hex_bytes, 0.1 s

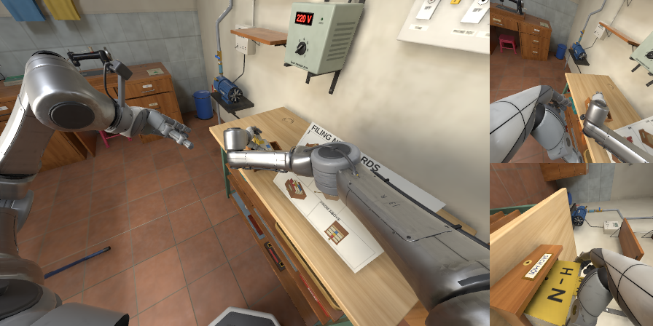R 78 510 657, 75 63 22, -26 -3 97, 104, tips 8 -14 130, 26 121 129, 7 121 130, -11 119 128. L -153 274 387, 78 62 10, 38 -34 -86, 104, tips 9 10 133, 25 -112 135, 6 -113 135, -11 -113 131. Base. Camera 1394, 0 69 72, 100 0 0

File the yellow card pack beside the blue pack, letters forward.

83980683480D7EC7F2000800800800800800800800800800800800800800800800800800800000800800800800800800800800800800800800800800800
